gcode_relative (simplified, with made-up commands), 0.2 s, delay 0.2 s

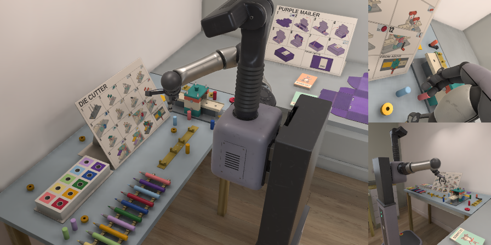R 443 -275 149, 0 -5 -100, 46 -89 4, 34, tips 12 16 105, 20 63 105, 5 63 105, -8 34 55. Base. Camera -212 837 1007, 38 -71 -59, -88 -47 0

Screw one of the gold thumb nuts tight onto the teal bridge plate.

G91 G1 X2.5 Y53.3 Z-5.8 A0.3 B-0.3 C8.6 S34.7
